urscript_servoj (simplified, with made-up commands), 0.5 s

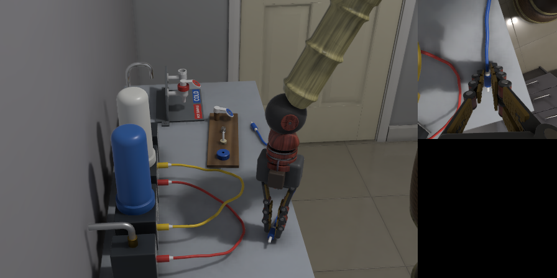R joints 13 30 32 90 12 24 -68, 601 -105 883, 7 7 -99, -71 70 -1, 13. Torso joints 317. Camera 1125 622 1717, -37 -74 -56, -89 45 -1
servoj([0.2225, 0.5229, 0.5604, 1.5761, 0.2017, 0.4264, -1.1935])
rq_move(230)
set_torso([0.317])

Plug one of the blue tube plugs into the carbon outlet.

servoj([0.2381, 0.5694, 0.4371, 1.4382, 0.1219, 0.6283, -0.9123])
rq_move(254)
